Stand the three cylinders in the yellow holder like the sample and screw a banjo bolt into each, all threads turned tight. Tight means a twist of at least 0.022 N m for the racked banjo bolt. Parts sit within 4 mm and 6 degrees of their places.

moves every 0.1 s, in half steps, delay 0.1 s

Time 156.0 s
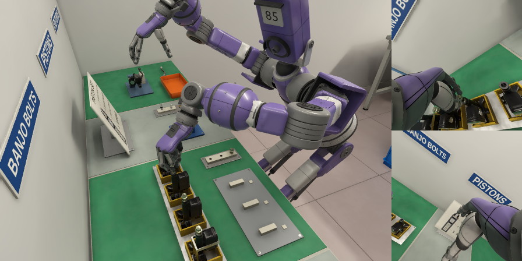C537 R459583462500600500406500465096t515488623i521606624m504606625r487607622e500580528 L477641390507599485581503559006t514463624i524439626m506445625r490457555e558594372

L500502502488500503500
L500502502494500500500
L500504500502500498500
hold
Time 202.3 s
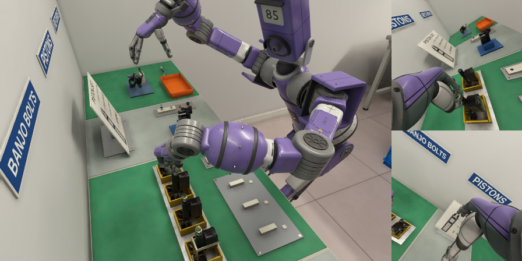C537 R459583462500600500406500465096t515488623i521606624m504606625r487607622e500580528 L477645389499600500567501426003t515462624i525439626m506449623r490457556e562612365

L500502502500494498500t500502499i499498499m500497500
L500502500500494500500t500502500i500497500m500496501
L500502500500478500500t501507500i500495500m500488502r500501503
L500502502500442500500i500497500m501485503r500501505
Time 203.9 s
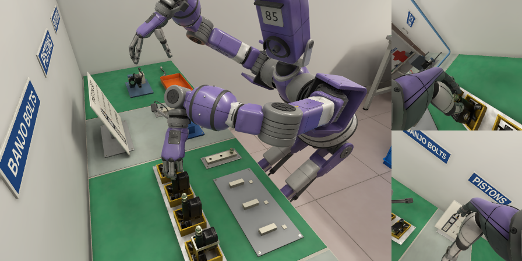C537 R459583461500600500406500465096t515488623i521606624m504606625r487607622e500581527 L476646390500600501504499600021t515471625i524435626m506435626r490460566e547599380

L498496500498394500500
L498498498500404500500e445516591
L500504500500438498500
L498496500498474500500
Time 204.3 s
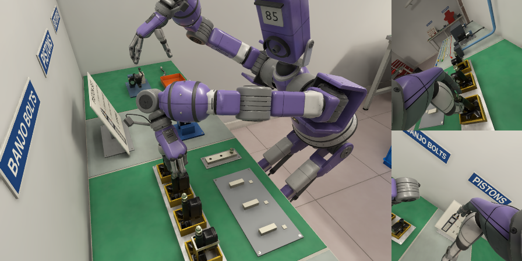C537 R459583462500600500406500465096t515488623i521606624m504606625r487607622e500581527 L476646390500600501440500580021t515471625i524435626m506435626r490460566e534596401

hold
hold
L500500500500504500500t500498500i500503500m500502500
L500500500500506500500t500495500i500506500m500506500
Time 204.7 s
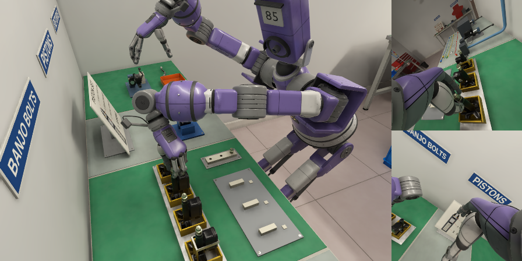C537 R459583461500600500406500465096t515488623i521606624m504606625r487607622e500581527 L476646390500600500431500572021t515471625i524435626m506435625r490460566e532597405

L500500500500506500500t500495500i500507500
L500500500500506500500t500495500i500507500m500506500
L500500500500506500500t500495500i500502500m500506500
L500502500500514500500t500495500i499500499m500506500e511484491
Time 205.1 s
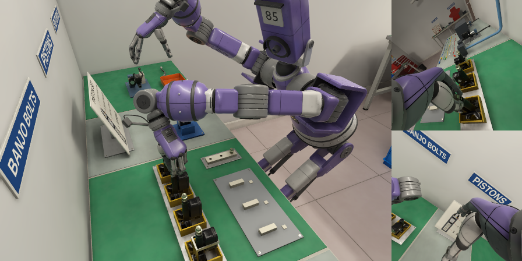C537 R459583462500600500406500465096t515488623i521606624m504606625r487607622e500581527 L476646390500600500434500576009t515466625i524442626m506442626r490460566e533596403

L498502500500546502500t500497499i499505499m500502499
L498502502502580500500t501492497i499508498m500503498r500500499
L500502502502600500500t501488495i498511497m499505496r500500497e562454431
L502502502502612500500t501486494i498510496m499506496
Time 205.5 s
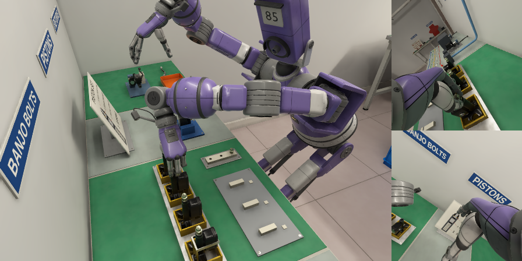C537 R459583462500600500406500465096t515488623i521606624m504606625r487607622e500581527 L476646390500600500462500592007t515465625i524442626m506443626r490460566e539590397

L502502502502616500500t501487495r500500497e577500407
L502500502502618500500t501486496i498510497m500506498r500500497e580532399
L502502500502620502500m500504499
L502502500500620502500t501487496i497511496r500500497
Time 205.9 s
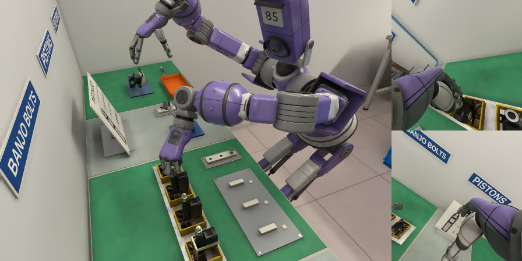C537 R459583462500600500406500465096t515488623i521606624m504606625r487607622e500581527 L476646390501600500554499584004t515463624i525442626m505446624r490460561e554589378

L502502500500614500500e572530444
L502502500502606500500i497513495m501499501r500499497
L502502498502600500500i497512496
L500504498500596500500
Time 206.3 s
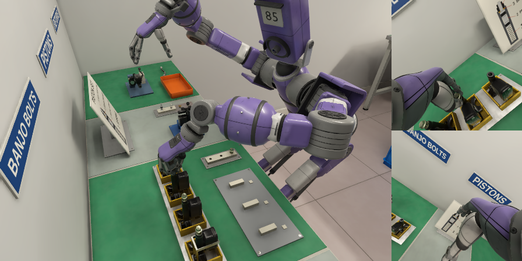C537 R459583462500600500406500465096t515488623i521606624m504606625r487607622e500581527 L477646390500600500599500517002t516462624i525442626m506449623r490459558e569596365

L500504498500594500500r500499499
L498502500502596500500i496513495m500498501e474556498
L498502500502600500500e451572512
Re502496502 L500504500502588500500r500499499
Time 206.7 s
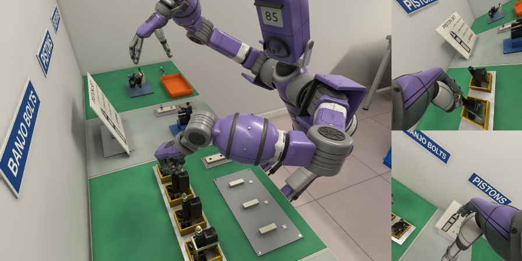C537 R459583462500600500406500465096t515488623i521606624m504606625r487607622e500581527 L477645389500600500586500449002t516462624i525441627m506449623r490458557e569606362

L502504500500550500500e465522517
L500502502500518500500m501497502r500499499
hold
hold
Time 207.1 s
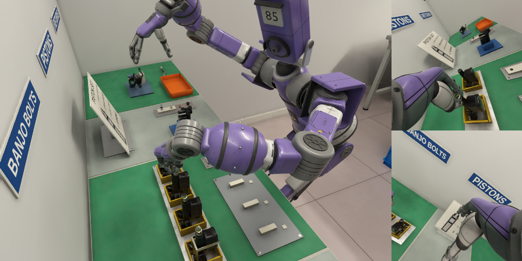C537 R459583462500600500406500465096t515488623i521606624m504606625r487607622e500580528 L477646389499600501566501425002t515462624i525441627m505449623r490457556e562613365

L500502502498498498500t500493498i498508498m500498502
L500502502498496498500t500499500i500501500m500500501
L500504502500494498500t500501500i500499500m500499500
L500504500500494500500t500501500i500499500m500498500
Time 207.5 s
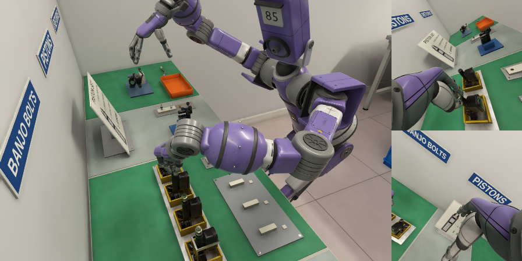C537 R459583462500600500406500465096t515488623i521606624m504606625r487607622e500580528 L476645389500600500567500426003t515463624i525441627m505449623r490457556e562612365

L500504500500494500500t500501499i499498499m500496500
L502502502500486498500t500502500i499497500m500495501
L502502502498454498500t500507500i500492499m500488502r500501503
L500500502498418500500t500508500i499494499m501486503r500502506
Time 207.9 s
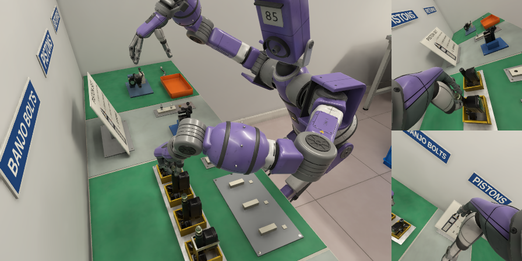C537 R459583462500600500406500465096t515488623i521606624m504606625r487607622e500580528 L477646389500600500574500433008t515465624i525438627m505447622r490457556e563612365

L500500502500402500500t500505500i499498499m501484504r500502508e543470482
L500500504500402500500m501488503r500502506
L500498502500400500500i500502500m500498501r500501504
L498500502500392502500m500503500r500500502e471490514
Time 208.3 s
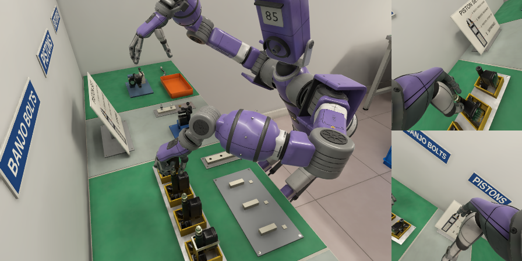C537 R459583462500600500406500465096t515488623i521606624m504606625r487607622e500580528 L477646390501600500600499496024t515471624i524434626m506430625r490460564e570607362

L498498502500384502500m500505500r500500502
L496500502500382500500e431482544
L496500502500378500500e421464561
L498498502498378498500
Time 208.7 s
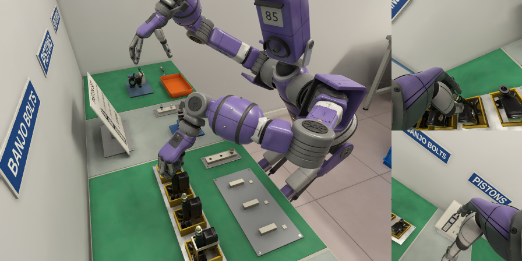C537 R459584462500600500406500465096t515488623i521606624m504606625r487607622e500580528 L476646390500600501569499572022t515471624i524435626m506435626r490460566e561604367

L500498502498380498500e415474583
L500504502500380496500e422462597
L498500500500380498500e431450610
L498496500498390500500e438480601
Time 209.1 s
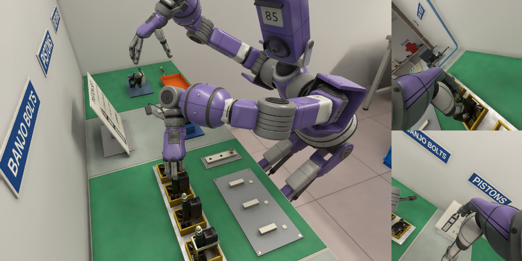C537 R459584461500600500406500465096t515488623i521606624m504606625r487607622e500580528 L476647390501600501487499599021t515471624i524435626m506435626r490460566e545597384

L500496500498402500500e443510591
L500500502500428500500
L498498502500468500500e481508538
L500500500500492500500
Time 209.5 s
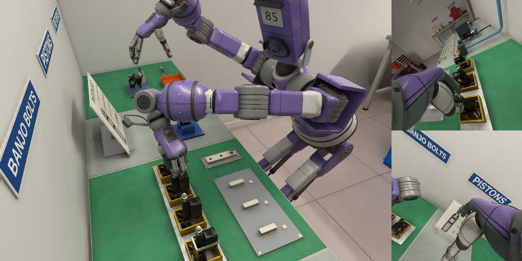C537 R459583462500600500406500465096t515488623i521606624m504606625r487607622e500580528 L476646390500600500432500573021t515471624i524435626m506435626r490460566e533596403

hold
Lt500501501i500501500m500501500
L498500500500502500500t500496501i500506500m500506500
L500500500500504500500t500496500
L500500500500506500500t500494500i500506500m500506500
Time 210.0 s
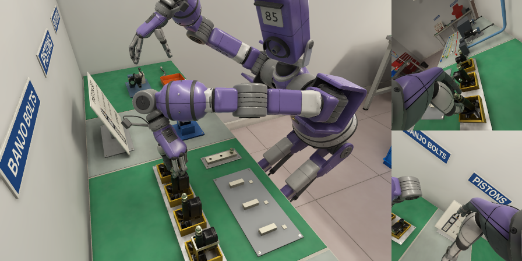C537 R459583462500600500406500465096t515488623i521606624m504606625r487607622e500580528 L476646390500600500431500572020t515471625i524436626m506437626r490460566e533596405

L500500500500506500500t500494500i500501500m500506500
L500500500500506500500t500495500m500506500
L500500500500508500500t500494499m500506499
L500502500500514500500t500495498i499505499m500504498
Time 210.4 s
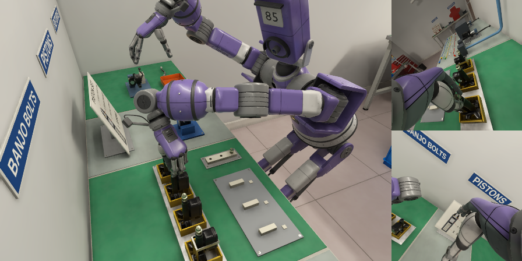C537 R459583462500600500406500465096t515488623i521606624m504606625r487607622e500580528 L476646390500600500434500575009t515465625i524440626m506443627r490460566e533595403

L500502500500524500500t501489496i499508498m499506496r500499498
L500502500500536500500t502483494i498510497m499509495r500500497
L500500502502546500500t502485495i498508497m499508496
L500500500502556500500t502484494i498509497m500508496r500500497
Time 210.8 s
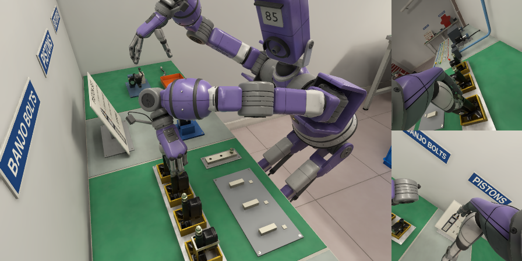C537 R459583462500600500406500465096t515488623i521606624m504606625r487607622e500580528 L476646390500600500445500583006t515464624i524441626m506444626r490459565e536592399

L500500500500564502500t502484494m500508496r500500497e539470457
L500500500500566502500i498511496
L500502500500566500500r500500497
L500502500500568500500e544504444
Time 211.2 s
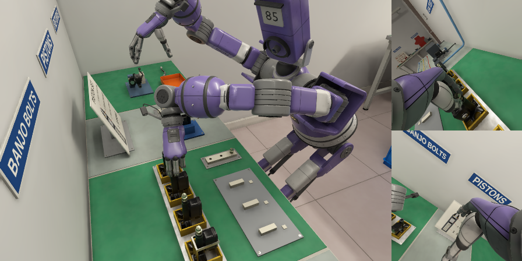C537 R459583462500600500407500465096t515488623i521606624m504606625r487607622e500580528 L476646390500600500491500600003t514462624i525441626m506446625r490460561e544587390

L500500500502568500500
L500502500502566500500t503486495i497512496m500503498r500499498e545524442
L500502500500568500500
L500502498500568500500t504488496i497511496m500499500r500499498
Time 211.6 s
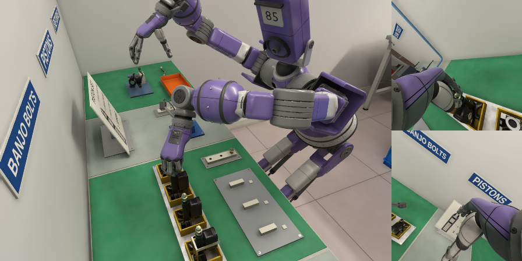C537 R459583462500600500406500465096t515488623i521606624m504606625r487607622e500580528 L476646390500600500540500591002t514461624i525441626m506449623r490459558e554589379

L500502498502568500500t504486495i497512495r500499498
L502502498502566500500t504488496i497511496m500499501
L502502498502568500500t504490496m500498501r500499499e545516466
L500502500500568500500t504488496i497512496m500499501
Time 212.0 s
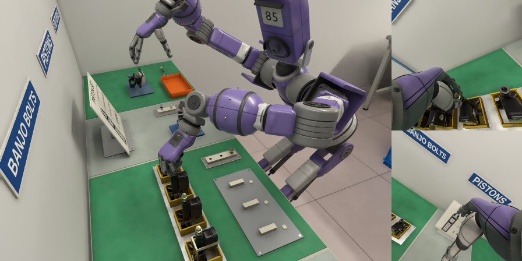C537 R459583462500600500406500465096t515488623i521606624m504606625r487607622e500580528 L477646390500600500580500560002t514461624i525440626m506449623r490458556e564593369

L500502500500568500500t503490497i498511496m500498502r500499500
L500502498500568500500m501497502
L500502498502568500500t503489497i498512496
L500502500502568500500t504487495i497513495m500497501e509524489
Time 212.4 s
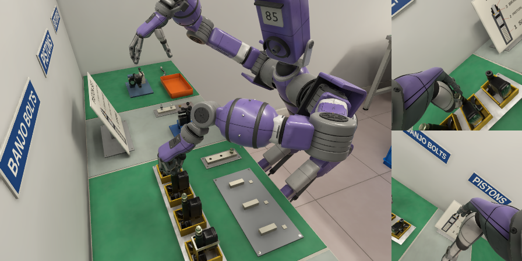C537 R459583462500600500406500465096t515488623i521606624m504606625r487607622e500580528 L477646389500600500599500514002t514462624i525440626m506450623r490457556e571598364

L500502498500568500500t503485494i497514495m500498501
L500502500500570500500
L500502498500570500500
L500504500500568500500t502487495i496515494
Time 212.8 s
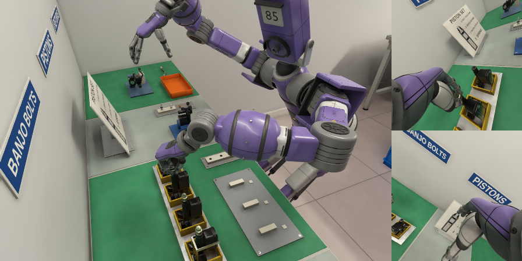C537 R459583462500600500406500465096t515488623i521606624m504606625r487607622e500580528 L477646389500600500593500464000t516460623i525440626m506450623r490457556e571603362

L500502500500570500500t502489496i496514495m501496503e457514518
L500502500500552500500t501488495i496515494
L500502502498524500500t500486495
L500504502
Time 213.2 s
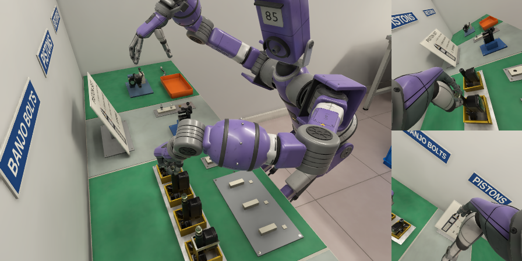C537 R459584462500600500406500465096t515488623i521606624m504606625r487607622e500580528 L476646389499600501568501427000t518461624i525440626m506452622r490457556e563607365

Lt499486495m500493503
L500500500500500500500
hold
hold
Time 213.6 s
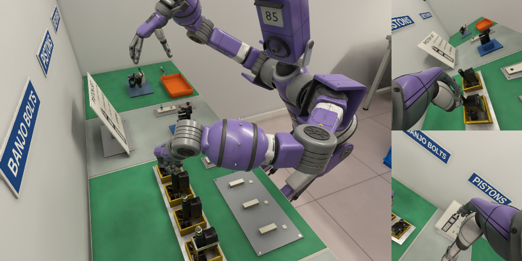C537 R459583462500600500406500465096t515488623i521606624m504606625r487607622e500580528 L476645389499600501566501425000t518461624i525440626m506451622r490457556e563607365

hold
Lt498487495m501495503
Lt499493497i498509497m500497501
Lt500499500i500501500m500499500
Lt500501500i500499500
Lt500501500i500499500m500498500
Lt500502500i500498500m500497501
Lt500502500i500498500m500496501
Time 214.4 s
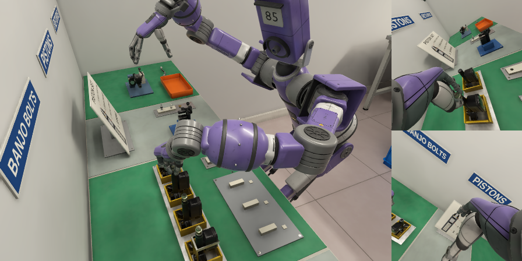C537 R459583462500600500406500465096t515488623i521606624m504606625r487607622e500580528 L476645389499600501566501425004t518463624i525437626m505450622r490457556e563607365

Lt499508500i499494499m500488502r500501503
Lt498509500i499497499m501485502r500503506
Lt498507500i499500499m501485502r500503507
Lt498502500m501494501r500501506
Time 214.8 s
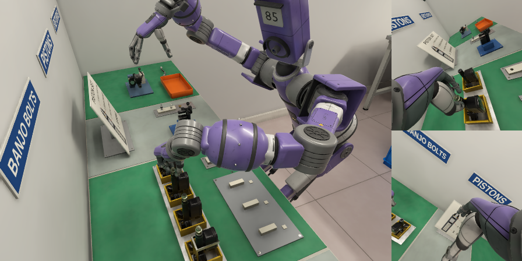C537 R459583462500600500406500465096t515488623i521606624m504606625r487607622e500580528 L476645389499600501566501425021t517471624i524433625m506436625r490459560e563607365

Lm500501500r500500504
Lm500503500r500500503
hold
hold
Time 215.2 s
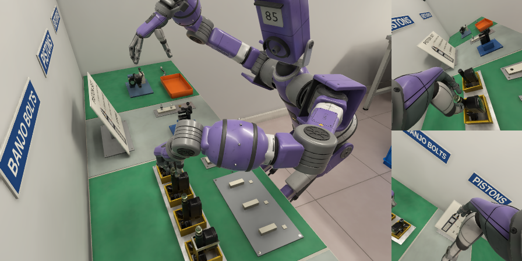C537 R459583462500600500406500465096t515488623i521606624m504606625r487607622e500580528 L476645389499600501566501425022t515471624i524435625m506435625r490460566e563607365

L500498500t500506500i500494500m500494500
L498494502498500498500
L498474502
L502456504
L517458517500504500500
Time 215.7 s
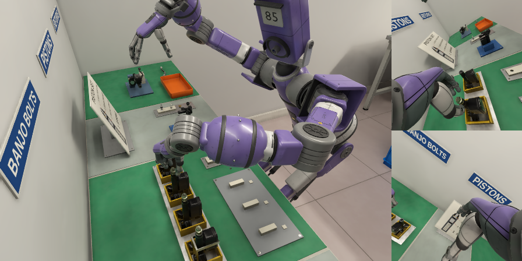C537 R459583462500600500406500465096t515488623i521606624m504606625r487607622e500580528 L476642389500600500566500425033t515477624i524429625m506429625r490460566e562606366

L533470535500508502500
L550494552498510504500e542494478
L564514565496514504500e552502474
L570526570498516504500e550508476
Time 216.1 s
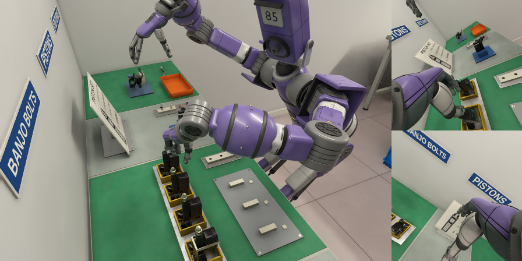C537 R459583462500600500407500465096t515488623i521606624m504606625r487607622e500580528 L484638398498600499561500421033t515477624i524429625m506429625r490460566e567603364

L570530570498516504500e545506480
L570528570498516504500
L568526573498516504500
L568526571498514504500
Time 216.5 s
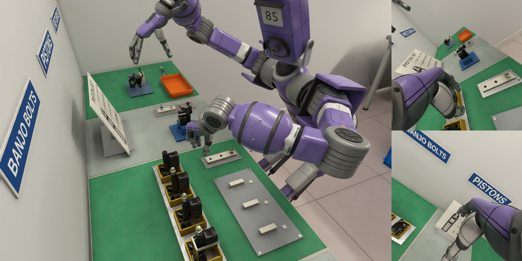C537 R459583462500600500406500465096t515488623i521606624m504606625r487607622e500580528 L499643413493600497551501414033t515477624i524429625m506429625r490460566e577605359

L568528571498514504500
L568528571498516504500e516502495
L568528571498516504500e510498497
L568534567498514504500e502498502
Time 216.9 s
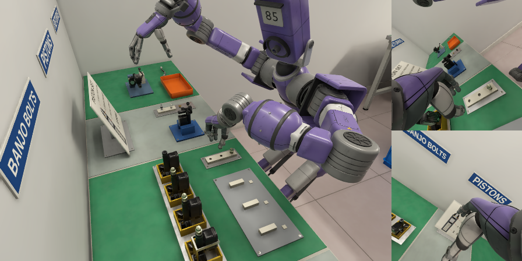C537 R459583462500600500406500465096t515488623i521606624m504606625r487607622e500580528 L514649428489599496542501409033t515477624i524429625m506429625r490460566e581606358

L563544561498512502500
L548548542498508502500
L534550523500504500500
L517534509
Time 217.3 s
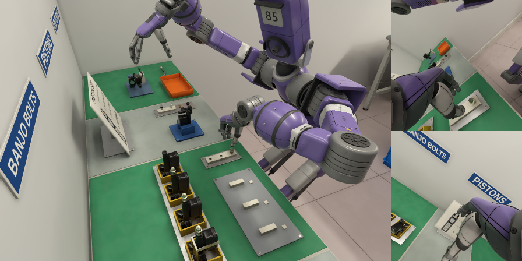C537 R459583462500600500406500465096t515488623i521606624m504606625r487607622e500580528 L526659439487599495535500406033t515477624i524429625m506429625r490460566e581607358

L506512501
hold
hold
L498514500500502500500t500498500i500502500m500503500
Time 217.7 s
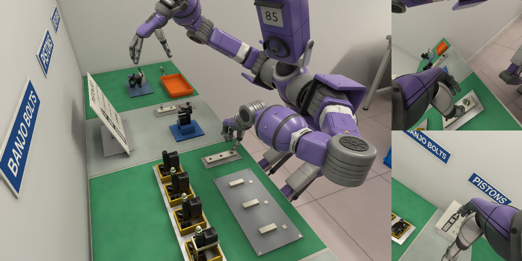C537 R459583462500600500406500465096t515488623i521606624m504606625r487607622e500580528 L527662440487599495535500406033t515477624i524429625m506429625r490460566e581609357

L498528500t500496500i500505500m500505500
L500530500
L502524500t500496500i500505500m500505500
L502518500t500497500i500505500m500505500
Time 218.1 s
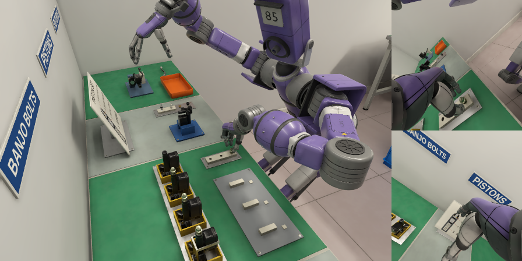C537 R459583462500600500406500465096t515488623i521606624m504606625r487607622e500580528 L527667440487599496534500406025t515474624i524433625m506433625r490460566e580611357

L500514500t500497500i500505500m500505500
Lt500497500i500505500m500505500
L500504500t500497500i500505500m500505500
Lt500497500i500505500m500505500
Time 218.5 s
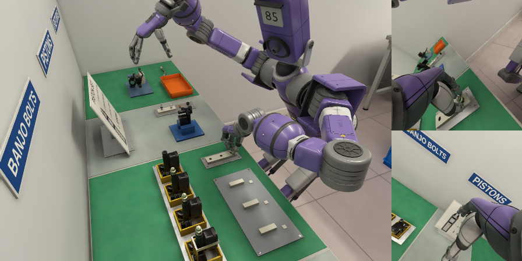C537 R459583462500600500406500465096t515488623i521606624m504606625r487607622e500580528 L527669440487599496534500406016t515470624i524439625m506440625r490460566e580613357

L500502500t500496500i499505500m500505500
Lt500496500i499501500m500505500
Lt500499500i499502500m500501500
Lt500494498i499504498m500503498r500500499
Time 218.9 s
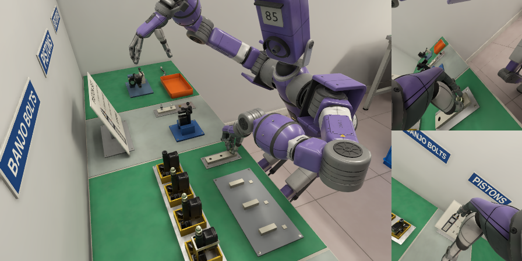C537 R459583462500600500406500465096t515488623i521606624m504606625r487607622e500580528 L527669440487599496534500406010t515468625i524442626m506444626r490460566e580613357

Lt501489497i499507498m500505497r500500497
L500498500t501490497i499506498m500504497
L500480500r500500497
L496460498500498502500r500500497e506474500
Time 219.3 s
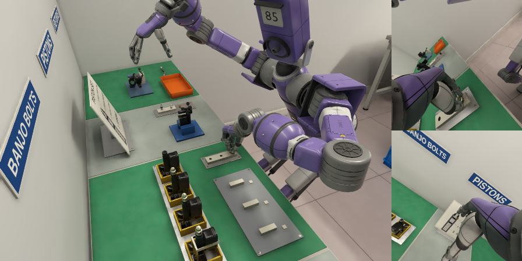C537 R459583462500600500406500465096t515488623i521606624m504606625r487607622e500580528 L527669440487599496534500406009t515467624i524443626m507444625r490460563e580613357

L481452492500486502500
L467454487500474500500r500500497
L458460483500468498500
L454468482500464500500r500499497
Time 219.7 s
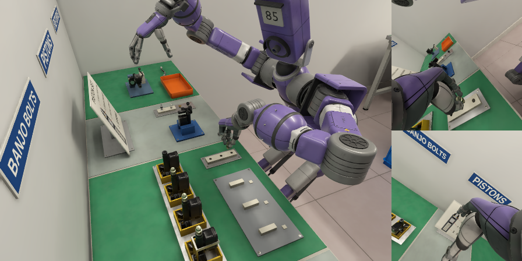C537 R459583462500600500406500465096t515488623i521606624m504606625r487607622e500580528 L523659438487599494545500411009t515467624i524443626m507444624r490460560e581608358

L454470482500462500500
L452472482500462500500
L452472480500464502500m499503499r500499498
L454472482500464502500e483478511
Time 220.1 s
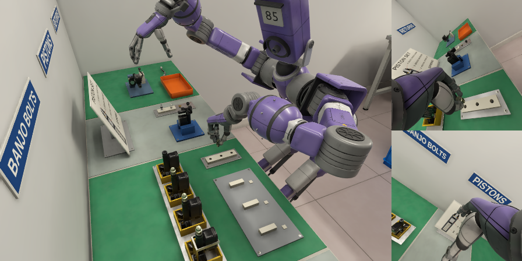C537 R459583462500600500406500465096t515488623i521606624m504606625r487607622e500580528 L513653434490599491568500427009t515467624i524443626m507444624r490459557e578604359

L454472482500464500500e481470514
L454472482498464500500e477476514
L454472482498464500500i499506498r500499500e477478514
L454472482500464500500t500491497e475476518
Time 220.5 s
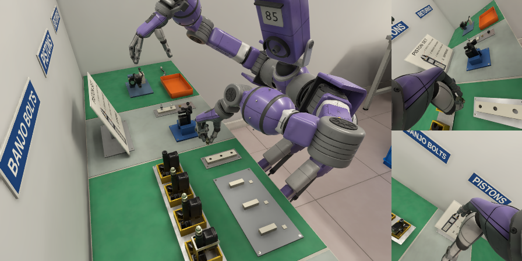C537 R459583462500600500406500465096t515488623i521606624m504606625r487607622e500580528 L503647430493599488585500448008t515467624i524443626m506445625r490458556e573599362

L454472480500464500500t500489497i499508497m500505499
L454472480500464502500
L454474482500464502500t501489497i498508497m500505498
L452476482498464500500
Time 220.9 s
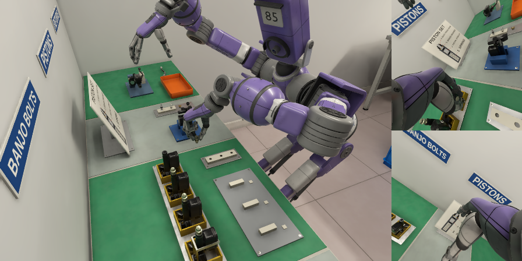C537 R459583462500600500406500465096t515488623i521606624m504606625r487607622e500580528 L493641425496599487596501473008t514467624i525444625m506445626r490457556e568594366

L454480482498464500500
L454484482500464500500t501490497i498506498m500503498
L454488480500464500500m500503499e468482531
L452492480498464500500e467482533
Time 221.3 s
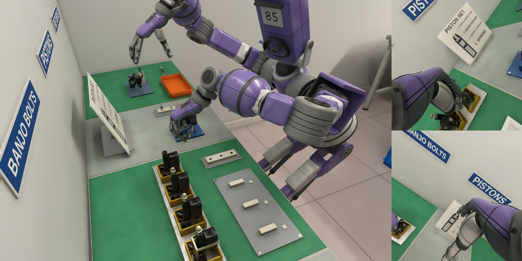C537 R459583462500600500406500465096t515488623i521606624m504606625r487607622e500580528 L483637421500599487600500499008t515467624i524443626m506445625r490457556e561591372

L452496480498464502500e465486535
L452500482500464502500t502489497i499507498m500504498
L454502480500464500500m500505498
L456504482500466500500t502488496i498508497
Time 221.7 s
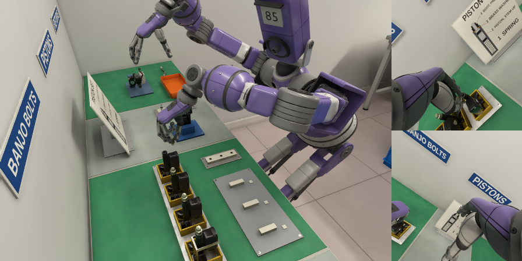C537 R459583462500600500406500465096t515488623i521606624m504606625r487607622e500580528 L473636417504599487596500527008t515467624i524443626m506445625r490457556e554588379

L469512487498476500500m500505497
L481518494498486502500
L494512497i498509497
L498506498
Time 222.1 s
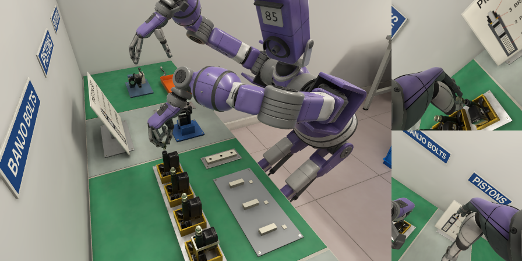C537 R459583462500600500406500465096t515488623i521606624m504606625r487607622e500580528 L467639415505599487591500542008t515467624i524443626m506445625r490457556e548589385

hold
hold
L500502500504500498500
L498504498508500497500
